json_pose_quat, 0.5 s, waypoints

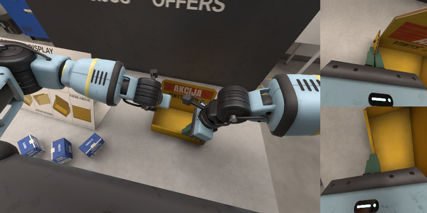R 424 -29 863, 4 41 -91, 100 -8 1, 0. L 545 94 858, 55 -4 -84, -9 -100 -1, 2. Base. Head 12 52. Camera 189 15 1299, 60 13 -79, 21 -98 0
{"right": {"position": [0.424, -0.029, 0.863], "rotation": [0.139, -0.718, -0.664, -0.155], "gripper": 0.000}, "left": {"position": [0.545, 0.094, 0.858], "rotation": [0.010, 0.957, -0.045, 0.285], "gripper": 0.002}, "base": [0.000, 0.000, 0.000], "head": [0.208, 0.909]}

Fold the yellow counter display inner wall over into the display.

{"right": {"position": [0.425, -0.029, 0.847], "rotation": [0.140, -0.718, -0.664, -0.155]}, "left": {"position": [0.545, 0.094, 0.855], "rotation": [0.008, 0.958, -0.046, 0.282], "gripper": 0.000}}
